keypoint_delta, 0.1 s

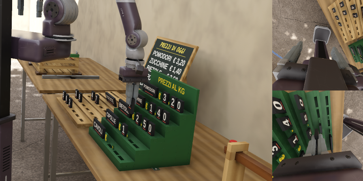R 15 342 1335, 1 100 2, -92 1 -38, 9. L -498 91 1836, 0 100 0, 93 0 -37, 94. Base. Camera 545, 2 22 98, 100 -9 0

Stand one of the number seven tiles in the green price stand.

R509519458491500494507499500 L500500500499500500499500500 B500500500
